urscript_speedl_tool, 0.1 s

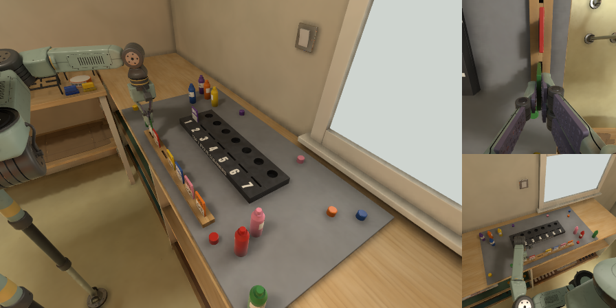R -321 499 815, 0 100 0, -84 0 -54, 5. Base. Camera 606, 1 64 77, 100 -2 0

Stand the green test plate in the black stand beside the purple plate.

speedl(in_tool([0.070, -0.186, -0.058, 0.00, 0.00, 0.00]), a=5)
rq_move(255)
set_base([0.000, 0.000, 0.00])
